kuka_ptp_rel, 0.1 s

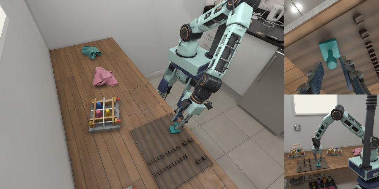R joints -77 45 -36 106 11 30 66, 429 331 87, 31 -13 -94, 40 91 0, 38. Torso joints 403. Camera 855 566 765, -42 -55 -72, -80 60 2

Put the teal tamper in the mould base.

PTP_REL {A1 0.17, A2 0.22, A3 0.15, A4 0.00, A5 0.09, A6 -0.24, A7 -0.06}
